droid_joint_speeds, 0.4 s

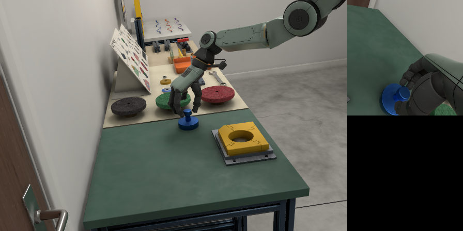R joints 23 33 46 36 -64 -73, 702 -134 65, 1 0 -100, 78 62 1, 37, tips 19 28 148, 30 84 150, 8 85 149, -13 48 80. Torso joints 840. Base. Camera 363 927 582, 32 -85 -43, -95 -30 -10

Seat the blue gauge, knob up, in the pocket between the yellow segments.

[0.00, 0.00, 0.00, 0.00, 0.00, 0.00, 0.78, 0.000, 0.018, 0.001, 0.000, -0.018, 0.000, 0.000, -0.017, 0.001, 0.000, 0.000, 0.000, 0.000, 0.000, 0.000, 0.000]
